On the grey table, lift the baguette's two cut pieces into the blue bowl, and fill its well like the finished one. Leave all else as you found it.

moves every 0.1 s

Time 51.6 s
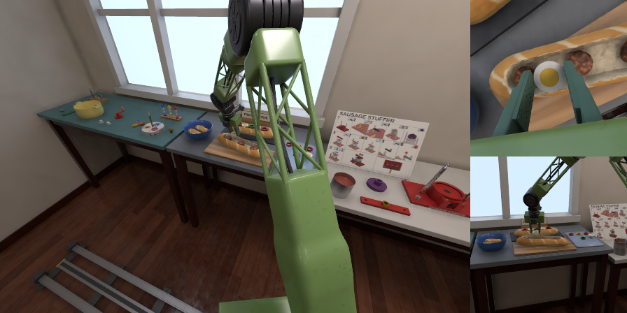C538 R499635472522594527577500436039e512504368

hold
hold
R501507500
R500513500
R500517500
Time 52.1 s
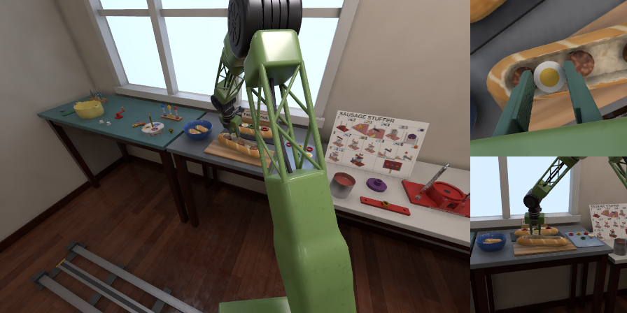C538 R499638472522594527577500436039e511505369

R500516500500499500500
R500511500
R500505500500500500506
hold
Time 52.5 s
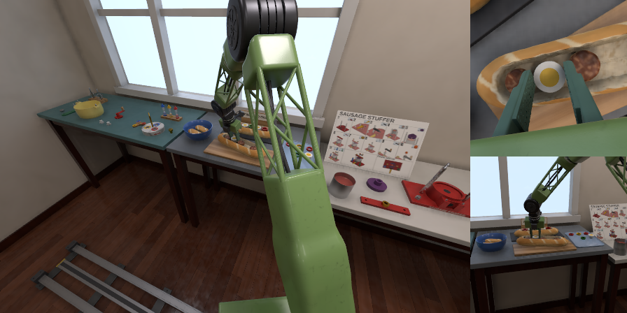C538 R499642472522594527577500437039e510507372

hold
hold
hold
hold
R500488500
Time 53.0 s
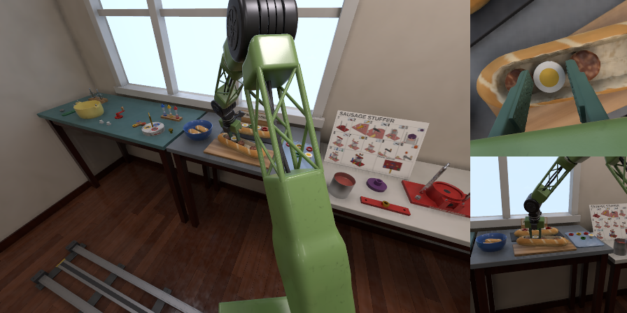C538 R499643472522594527577500437045e510507372

R502477499500500500506
R512476496
R524483493
R537492488
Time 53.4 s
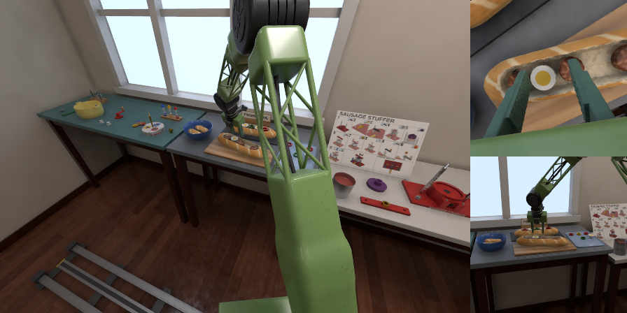C538 R504634470522594527577500437051e515502366

R546498485
R552503484
R552503484
R552502483
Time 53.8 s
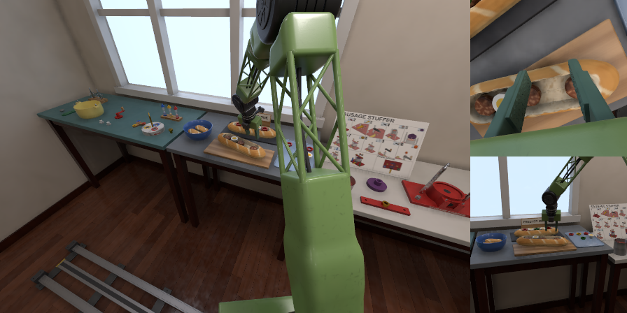C538 R526634463522594527578500437051e526497362

R552503484
R552503484
R551503484
R551503484
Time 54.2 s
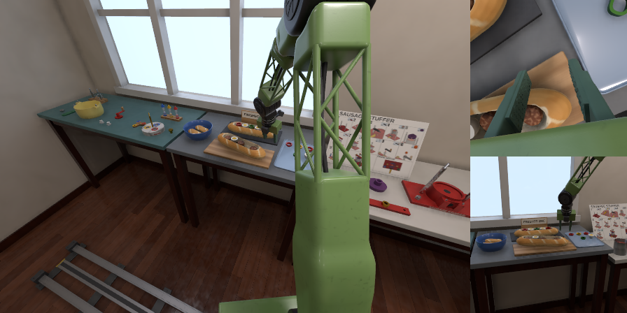C538 R549635456522594527578500437051e539493358

R551502483499500500500
R552502483
R552503484
R551503485
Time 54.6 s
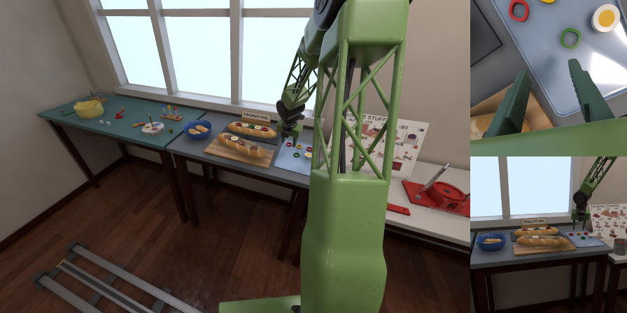C538 R571636448521594526578500437051e551491354

R551506485
R549513488
R544521492
R530525498
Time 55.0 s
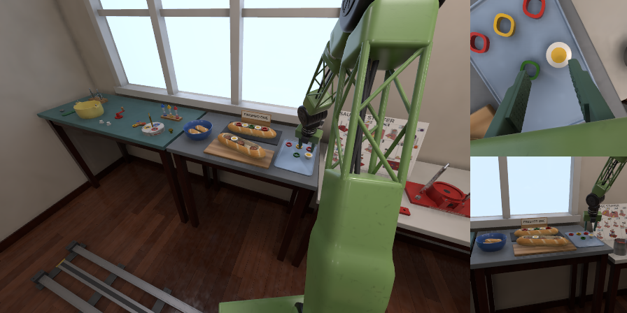C538 R592642443521594526578500437051e563493355

R516522503
R506513504500500500500
R502504501
hold
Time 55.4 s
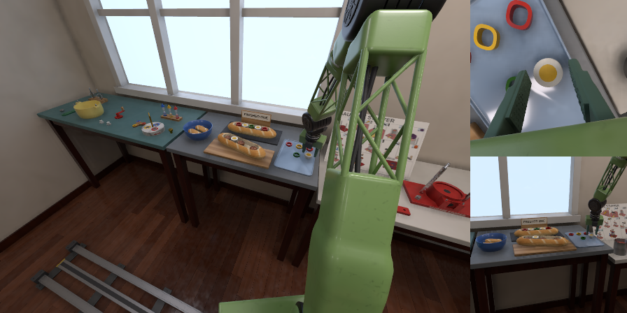C538 R597648444521594526578500437051e567496360

hold
hold
hold
R500505501
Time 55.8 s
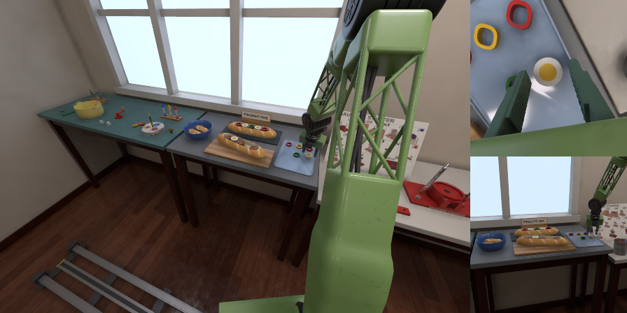C538 R597648444521594526578500437051e567496359

R500509502
R500509502
R500505501
R501502501
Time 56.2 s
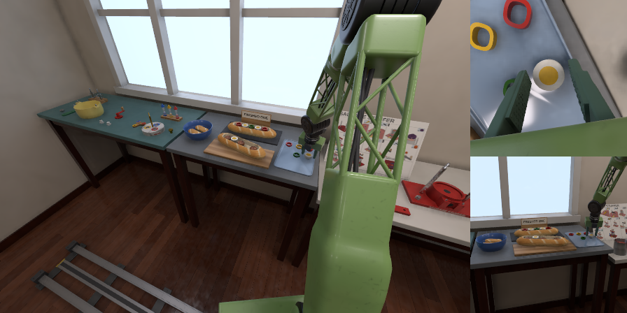C538 R597651444521594526578500437051e567498362

hold
R500500500
R500500500500500500487
hold
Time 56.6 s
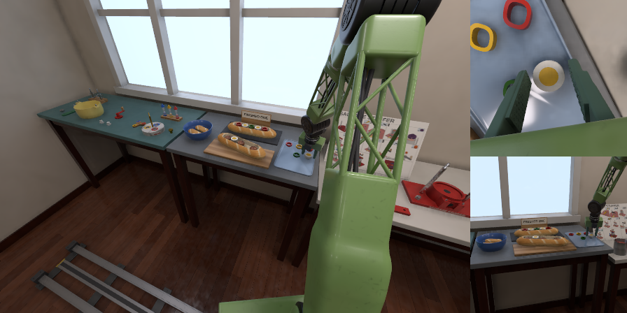C538 R597652444521594526578500437047e567498362

R500500500
hold
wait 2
R500490500
R499478500
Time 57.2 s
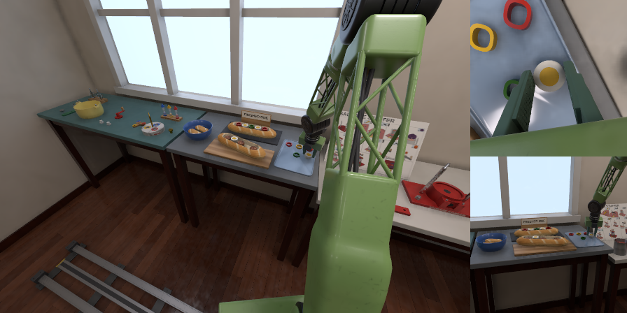C538 R597650444521594526578500437039e567497361

R493465501
R486460502
R473465504
R461477506
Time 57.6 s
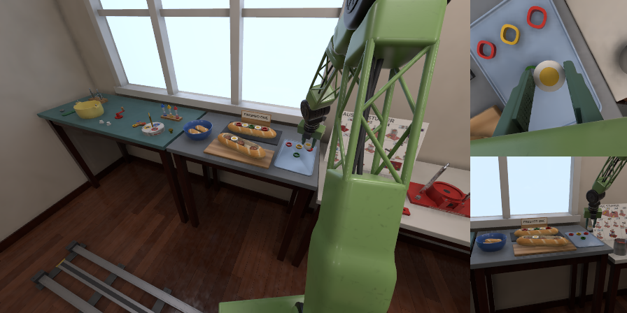C538 R590634446521594526578500437039e561491352

R453490508
R451495508
R451499508
R451500508
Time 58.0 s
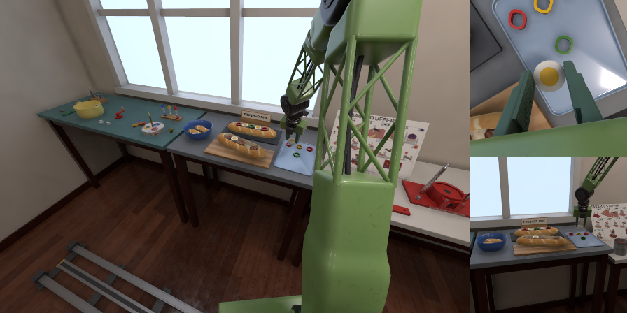C538 R569631449521594526578500437039e550490351

R451500508
R450500508
R451499507
R451499508
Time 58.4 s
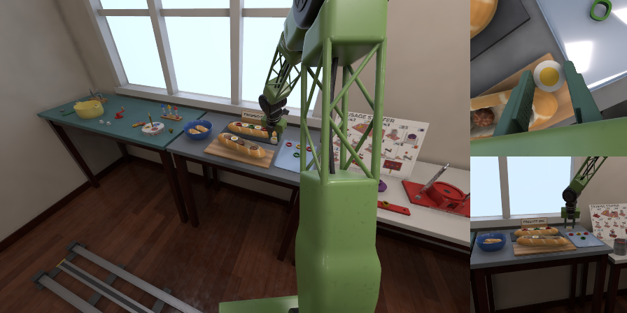C538 R548631453521594526578500437039e538491354

R451499508
R450500508
R451501508
R454504508
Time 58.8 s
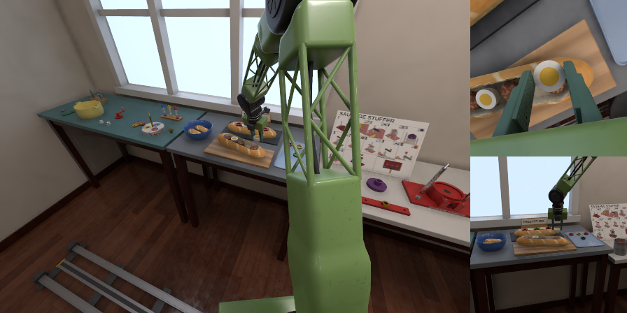C538 R526631456521594526578500437039e527493356

R467508505
R480511503
R492509501
R497503500
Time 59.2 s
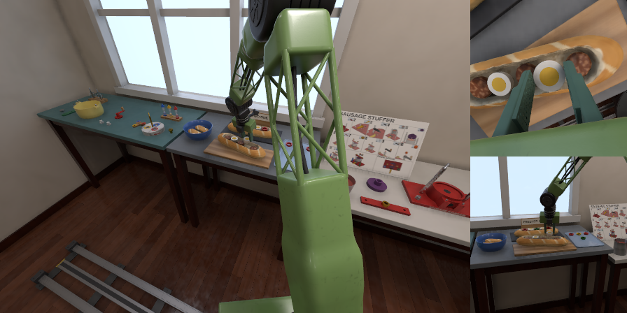C538 R516635458521594526578500437039e521496359

hold
hold
R501506500
R501513500
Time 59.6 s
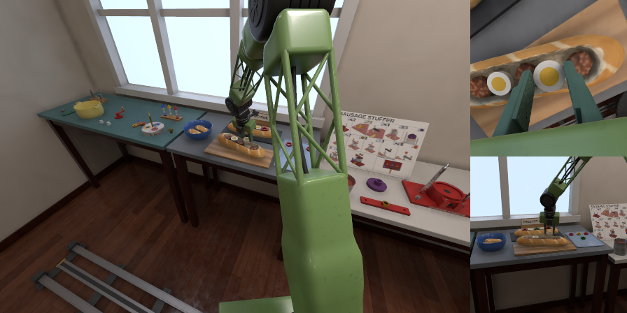C538 R516636458521594526578500437039e521496360

R500517500
R500516500
R500511500
R500505500500501500506
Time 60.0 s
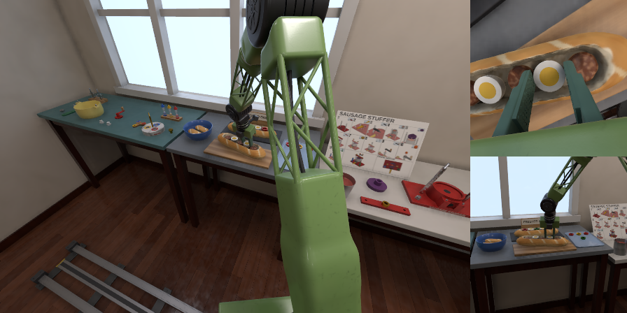C538 R516642458521594526578500437039e520499364

hold
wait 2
R500500500
hold
hold
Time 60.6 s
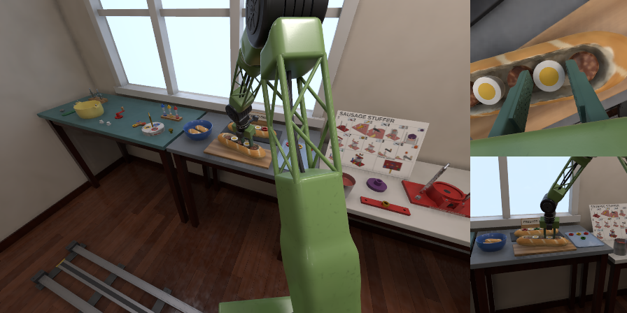C538 R516643458521594526577500436045e520499364

R500488500
R502477500500499500500
R513477502500497500500
R525486506500494500500
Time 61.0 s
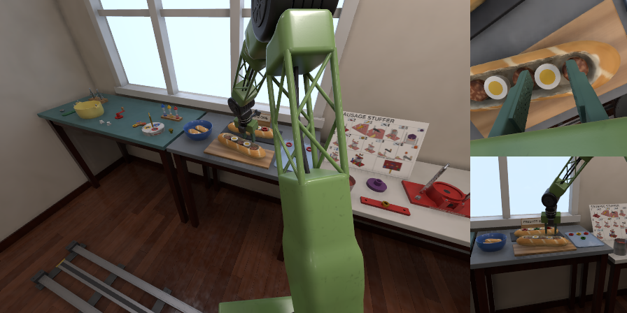C538 R520635459521594526579500439045e522496360

R538496509500490500500
R548503510501486500500
R553509512501485500500
R552508511501485500500
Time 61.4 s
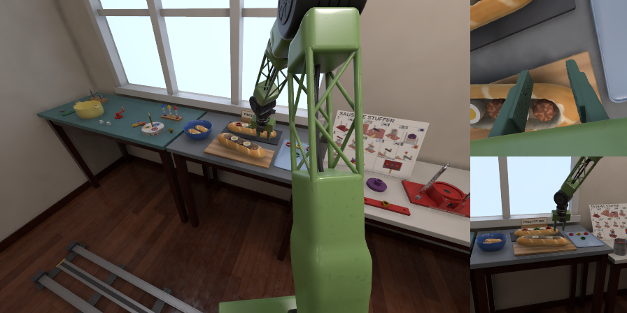C538 R540636463514594531590501456045e535496361

R550507511501485499500
R549507511501486499500
R546507510501487500500
R543507509501487500500
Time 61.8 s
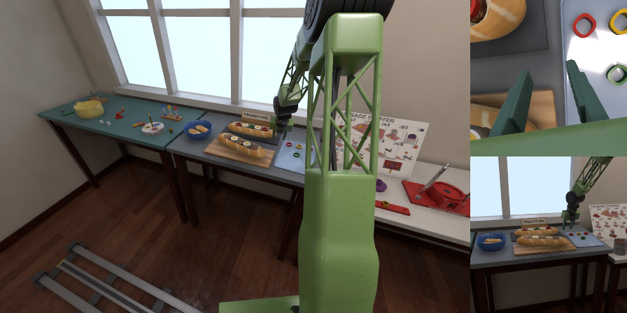C538 R561639467508594535597501476045e549498364

R540510510501487499500
R537516513501487499500
R534521514500488499500
R523524512500490500500
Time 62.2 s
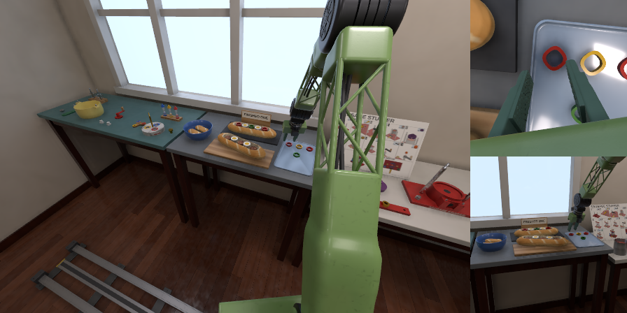C538 R577647473502593536600500494045e561503370

R510523511501492500500
R503515506
hold
hold
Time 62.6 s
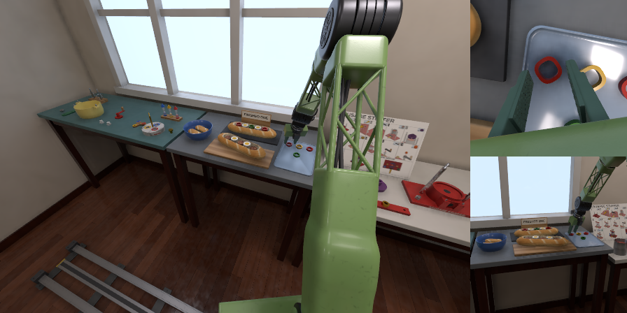C538 R578652475500593537600500500045e564508375

hold
hold
R500500500
R500503502
R500507503
